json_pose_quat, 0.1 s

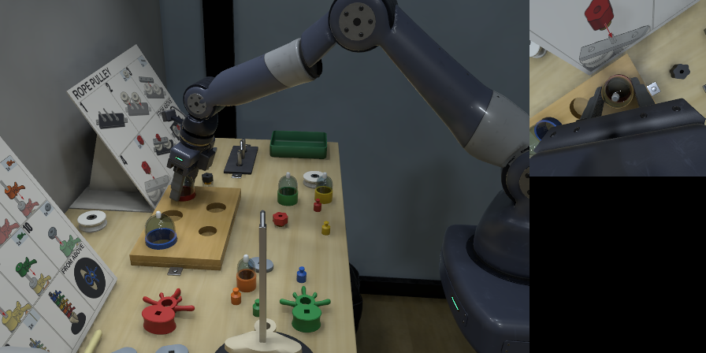R 695 -188 42, 30 -9 -95, -28 -96 1, 51. Base. Camera 424 756 558, 9 -89 -45, -100 -10 0
{"arm": {"position": [0.695, -0.188, 0.042], "rotation": [0.027, 0.978, -0.137, 0.156], "gripper": 0.051}, "base": [0.000, 0.000, 0.000]}

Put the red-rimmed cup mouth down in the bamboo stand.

{"arm": {"gripper": 0.066}}
